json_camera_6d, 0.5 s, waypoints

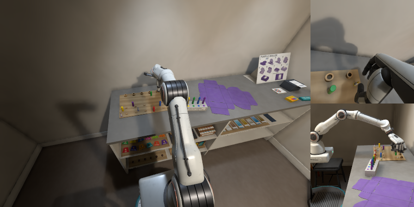R 56 -138 1092, 1 72 69, 44 -62 65, 18, tips 24 38 154, 24 94 156, 9 62 105, -14 58 94, -30 55 85. Base. Camera 1519, 0 -72 -69
{"arm": {"position": [0.056, -0.138, 1.092], "rotation": [-0.899, -0.299, 0.319, 0.438, -0.624, 0.647], "gripper": 0.018, "thumb": [0.024, 0.038, 0.154], "index": [0.024, 0.094, 0.156], "middle": [0.009, 0.062, 0.105], "ring": [-0.014, 0.058, 0.094], "little": [-0.030, 0.055, 0.085]}, "base": [0.000, 0.000, 0.000]}

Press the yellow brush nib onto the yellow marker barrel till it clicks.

{"arm": {"position": [0.058, -0.129, 1.101], "rotation": [-0.899, -0.300, 0.319, 0.438, -0.624, 0.647], "gripper": 0.011, "thumb": [0.024, 0.043, 0.154], "index": [0.024, 0.089, 0.156], "middle": [0.009, 0.062, 0.105], "ring": [-0.014, 0.058, 0.094], "little": [-0.030, 0.055, 0.085]}, "base": [0.000, 0.000, 0.000]}
